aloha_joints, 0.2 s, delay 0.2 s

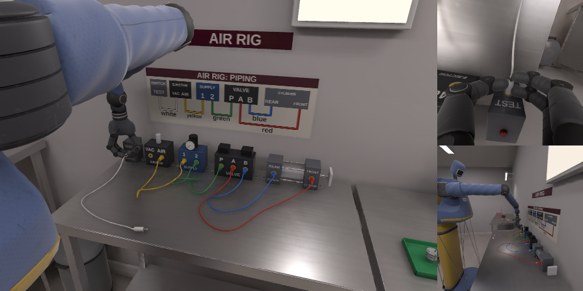R joints 93 -1 -120 71 -62 10 68, 852 139 46, 5 0 -100, -10 99 -1, 4, tips 0 -14 158, 15 12 160, -15 13 160. Torso joints 870. Base. Camera -143 -530 636, 88 23 -43, 25 -97 1
[1.630, -0.013, -2.092, 1.236, -1.078, 0.170, 1.185, 0.03, 0.000, -0.014, 0.158, 0.015, 0.012, 0.160, -0.015, 0.013, 0.160, 0.870, 0.000, 0.000, 0.000]

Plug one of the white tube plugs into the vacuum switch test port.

[1.629, -0.012, -2.091, 1.240, -1.078, 0.170, 1.186, 0.16, 0.000, -0.025, 0.160, 0.015, 0.024, 0.161, -0.015, 0.023, 0.161, 0.870, 0.000, 0.000, 0.000]
